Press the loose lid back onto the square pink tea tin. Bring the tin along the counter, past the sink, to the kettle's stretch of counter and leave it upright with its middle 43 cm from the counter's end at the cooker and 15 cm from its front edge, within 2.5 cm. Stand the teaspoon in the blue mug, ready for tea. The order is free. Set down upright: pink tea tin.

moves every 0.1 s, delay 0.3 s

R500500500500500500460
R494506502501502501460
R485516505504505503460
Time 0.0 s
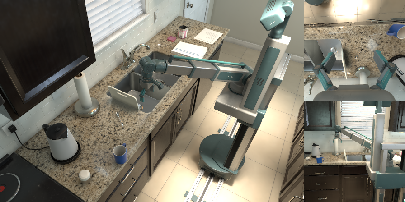C545 R495743508500600500448500415096e517694516

R472531509507509506500
R461544512510513509460
R453553515512516511460
R448557517513517512460
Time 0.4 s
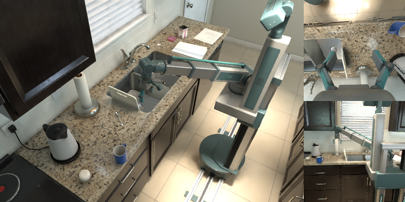C545 R492745508498600502445501416085e516696516

R446560518513518513500
R445561518514518513500
R444562518514519513500
R444562518514519513500
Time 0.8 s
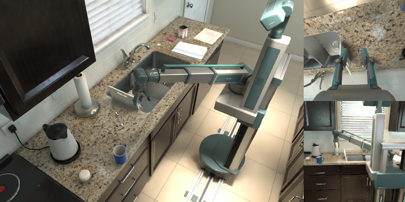C545 R478761513489598516432504427029e508709514

R446561518514518513500
R449560517513517513500
R458555514511514511500
R469548510508510508500
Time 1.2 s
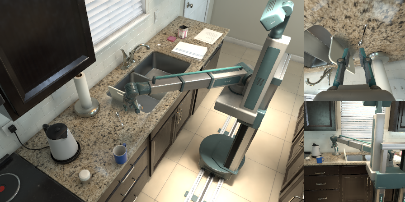C545 R461781519482593533418504443026e496728510

R482535506505506505500
R491521503
hold
hold
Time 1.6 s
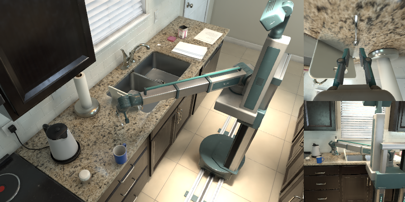C545 R448798524478586547410501456026e484748506

hold
hold
R500514499
R500527499
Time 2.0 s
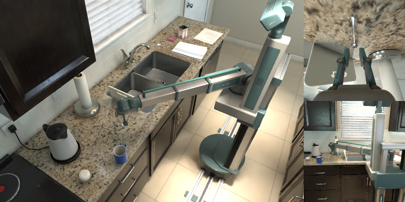C545 R447801524477585548409500458026e483753506

R500534499
R501532499
R501525499
R501519499500499500500
R500513500
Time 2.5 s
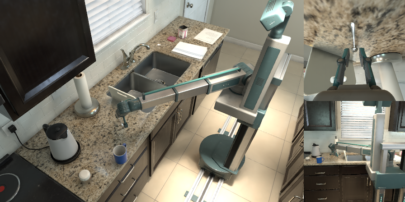C545 R447807524477585548409500458026e483759506

hold
hold
hold
hold
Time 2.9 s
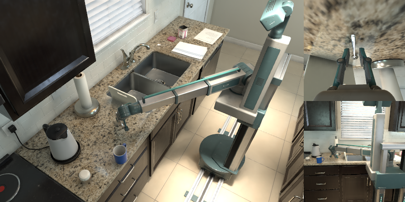C545 R447814524477585548410500457026e483765505

R500500500500500500474
hold
hold
hold
hold
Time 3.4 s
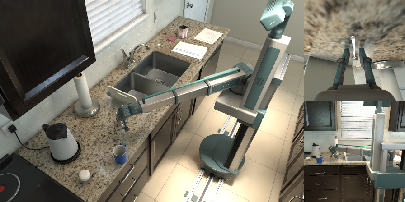C545 R447815524477585548410500457025e483765506

hold
R500493500499500500500
R500482499
R501467497495502499500
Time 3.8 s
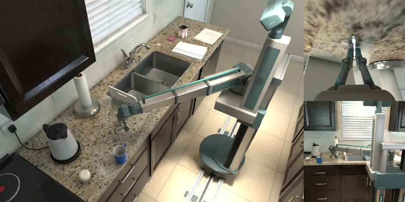C545 R447815524477585548410500457006e483765505

R502455492490504497500
R502449488484506496500
R502447485480507495500
R502449483478507495500
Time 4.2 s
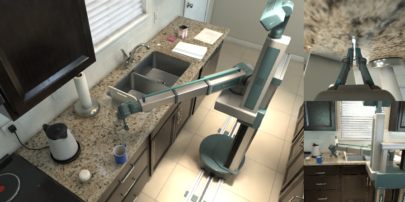C545 R447811523477585547410499457006e483761506

R503451479477508495500
R503456472477508495500
R504461465477508495500
R504467458477508495500
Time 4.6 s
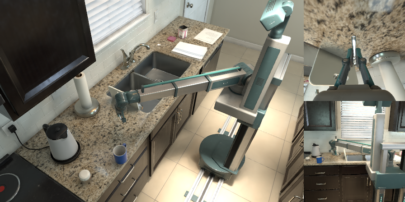C545 R447795519484594531407496464006e480743510

R505472452476508495500
R506477445476508495500
R507481438476508495500
R507485433476508495500
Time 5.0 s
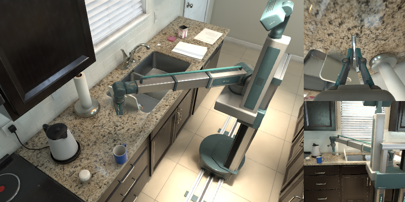C545 R448782509491599508404493474006e477728513

R508489429477507495500
R508491427477507494500
R508492426477507495500
R508492426477508495500
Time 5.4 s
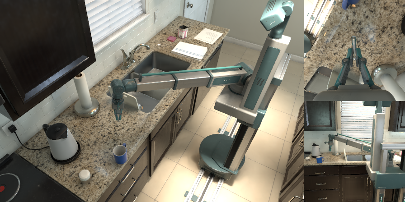C545 R450775491495598483401492485006e476723509

R508493426477508495500
R507493432479507495500
R506494442481506496500
R504495457486505497500
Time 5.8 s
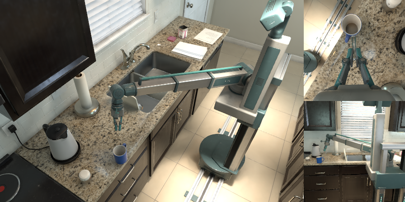C545 R452772468498592460400495494006e476724500

R503497475
hold
hold
hold
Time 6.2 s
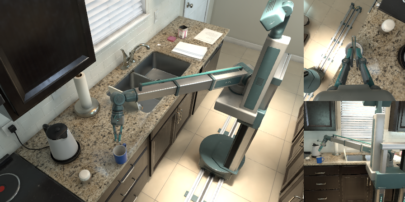C545 R454770449499581442400499502006e478727492

hold
R500517500
R500533500
R500550500
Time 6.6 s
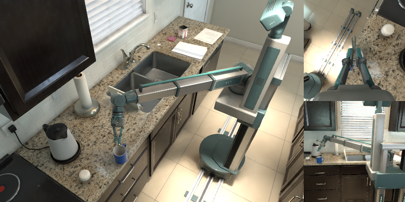C545 R455770446498579439400500503006e478728491

R500557499
R500552500
R501542500
R501531500
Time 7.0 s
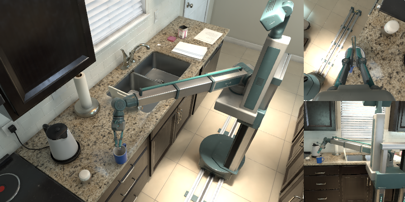C545 R455780446498579439400500503006e478735491

R501522500
R500514500
hold
hold
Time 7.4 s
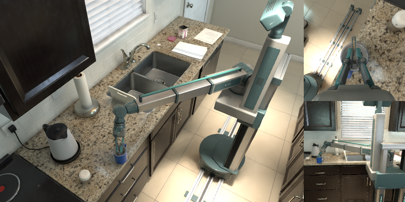C545 R455793446498579439400500503006e478748491

hold
hold
R500500500500500500511
hold
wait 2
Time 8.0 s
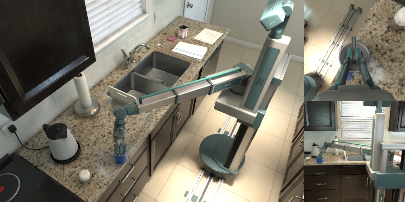C545 R455796446498580439400500503006e478751491

hold
hold
R500495502
R500486506
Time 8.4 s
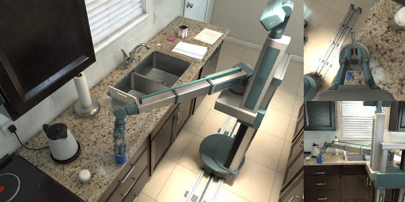C545 R455796446498580439400500503017e478751491

R500475511
R501465516
R502461520
R504462524
R504471522
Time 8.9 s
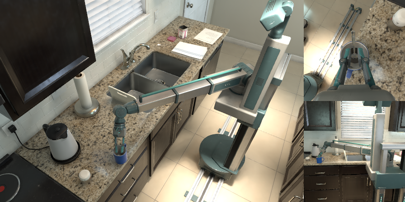C545 R455792447498580439400500503017e479748492

R503483514
R502492507
hold
hold
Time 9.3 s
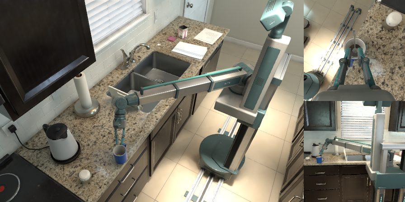C545 R456781454498580439400500503017e480738498

hold
hold
R506499514501500500540
R513497529502501499540
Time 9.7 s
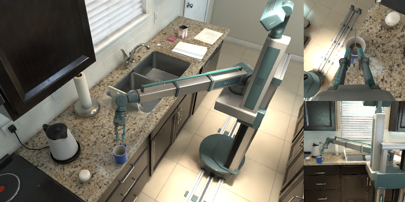C545 R456779456498580439400500503017e480736500

R522495550503502499540
R528493564504503499540
R533492574505503499540
R535492579506503498540
R535492581506503498540
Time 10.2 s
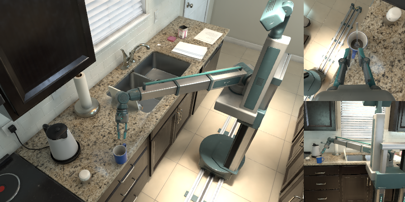C545 R459778463498580441400501504024e483735506

R535494583507503498534
R534495583507504498500
R533495583506504498500
R532496584506503498500
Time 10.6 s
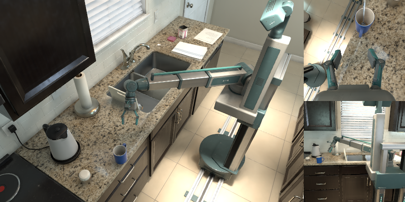C545 R470776486497584445400502507076e495731525

R531498585506503498500
R530499585507503498500
R529500585507503498500
R528501585507503498500
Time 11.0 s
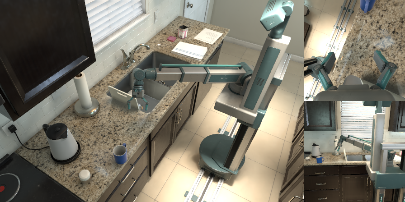C545 R481774513497587451401503512096e507728545

R527502586506504498500
R526503586506504498500
R526504587506504498500
R524505587507503498500
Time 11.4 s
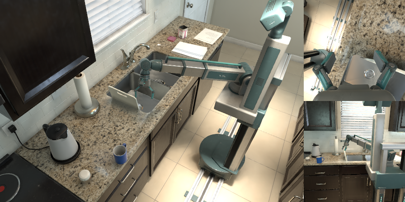C545 R490774539497590457401504515096e516727566

R524506587507503498500
R523506587507503498500
R523506587507503498500
R522506587507503498500
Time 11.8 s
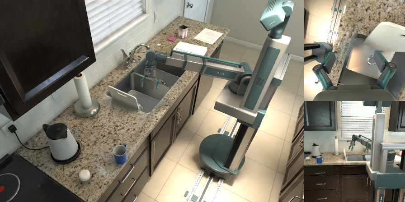C545 R499775566497593462402505520096e525727586

R522506587507503498500
R522507588507504498500
R522507588506504498500
R522507588506504498500
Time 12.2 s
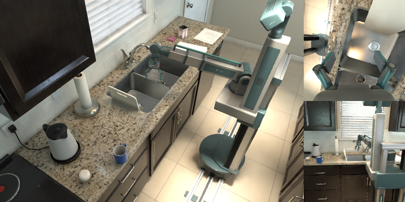C545 R506777594498595469403505523096e531728606

R522507587507503498500
R523506587507503498500
R523506587507503498500
R522506588507503498500
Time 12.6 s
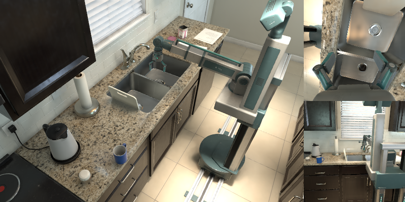C545 R513779621498597475404505528096e537728626

R522507588507504498500
R522507588507504498500
R522507588506504498500
R522507588506503498500
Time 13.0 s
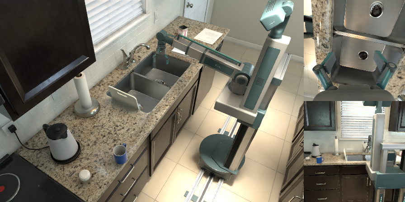C545 R521781648499598481405505531096e542729646

R521507588507503498500
R521508588507503498500
R520508588507504498500
R519509588507504498500
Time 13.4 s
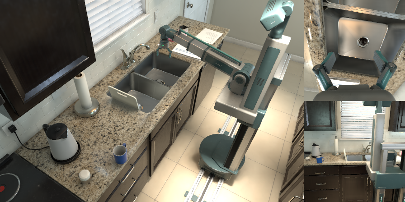C545 R528783676501599488407505535096e547730668

R519509588507503498500
R518509588507503498500
R518510589507503498500
R517511589506504498500
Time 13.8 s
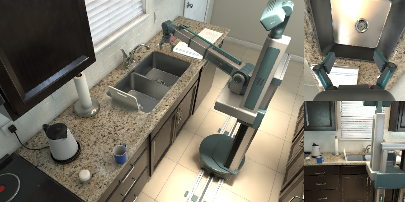C545 R534785703502600494408504539096e551732689

R516512589506504498500
R515512588506504498500
R515512588507503498500
R514512588507503498500
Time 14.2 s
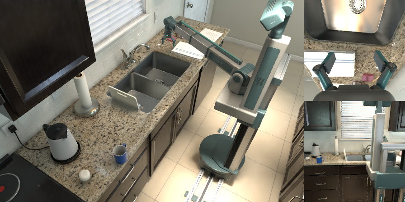C545 R540789731504600501410504543096e554734711

R514513588507503498500
R513513589507503498500
R514513588506503498500
R513514586506504499500
